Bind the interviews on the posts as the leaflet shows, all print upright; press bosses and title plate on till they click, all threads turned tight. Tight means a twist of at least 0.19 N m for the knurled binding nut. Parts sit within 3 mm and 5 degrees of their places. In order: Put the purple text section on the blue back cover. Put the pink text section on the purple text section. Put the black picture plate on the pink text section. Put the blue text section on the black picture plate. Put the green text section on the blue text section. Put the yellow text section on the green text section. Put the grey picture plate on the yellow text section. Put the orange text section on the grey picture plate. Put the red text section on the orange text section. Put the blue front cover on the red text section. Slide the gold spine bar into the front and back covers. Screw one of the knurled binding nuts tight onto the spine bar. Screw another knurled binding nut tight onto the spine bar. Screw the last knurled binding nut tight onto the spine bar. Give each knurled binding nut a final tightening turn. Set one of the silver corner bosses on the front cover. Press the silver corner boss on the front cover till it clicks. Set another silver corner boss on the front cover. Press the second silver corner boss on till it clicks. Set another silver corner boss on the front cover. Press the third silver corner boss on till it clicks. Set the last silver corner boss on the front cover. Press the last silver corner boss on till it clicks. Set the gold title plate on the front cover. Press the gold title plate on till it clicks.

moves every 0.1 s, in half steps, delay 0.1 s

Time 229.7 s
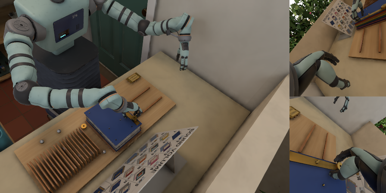C551 R505689371500600500596500527032t513520605i520560606m507567606e410649367 L565672445500600500482500598060t513497604i518424605m504424605e519666511

R525500479i498494499m499492499
R537496518i498492499m500498500
R521494551i499497499m500501500
R489496564i500500499
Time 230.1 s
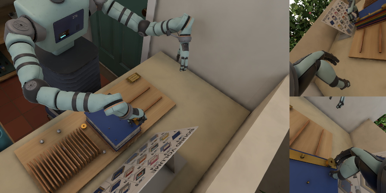C551 R511689366500600501596500527027t513520604i520560606m505558605e418649371 L565672444500600500482500598060t513497604i518424605m504424605e519666510

R460496545i500501500
R447496511t506506500
R468498479t502502500
R497498459t500501500
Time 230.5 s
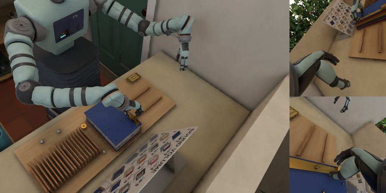C551 R505689374500600499596500526029t513519605i520560605m505560605e410649367 L565672444500600500482500598060t513497604i518424605m504424605e519666510

R509498445t499500500m499496499
R512500445m498491498
R525500476m499492498
R536496519i499493499m500498500
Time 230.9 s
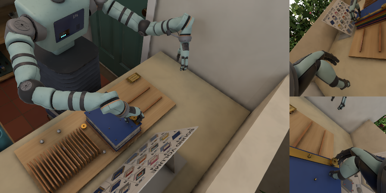C551 R507689365500600500596500527031t513519605i521565606m505560605e413650369 L566673445500600500482500598060t513497604i518424605m504424605e519666511

R519494552m500501501
R491496562i500499500e486496491
R462496544i500501500
R446496513t506506499
